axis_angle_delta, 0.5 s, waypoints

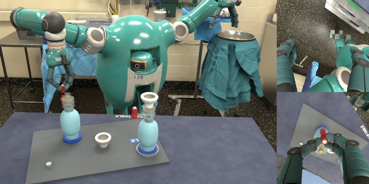R 342 -453 216, 1 0 -100, -36 93 0, 6, tips 0 -11 144, 12 13 146, -12 10 145. L 257 357 360, 0 0 -100, 0 -100 0, 126, tips 0 75 145, 12 -74 147, -12 -74 147. Base. Camera 1297 -594 647, -81 39 -44, 43 91 1

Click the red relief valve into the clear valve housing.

right position: 0.0 -0.2 -0.3; rotation: 0.84 0.54 -0.02 2.8; gripper: 0.0; thumb: 0.0 1.5 -0.7; index: 0.0 -1.6 -0.7; middle: 0.0 -1.0 -0.4
left position: 0.0 0.0 0.0
base: 0.0 0.0 0.0
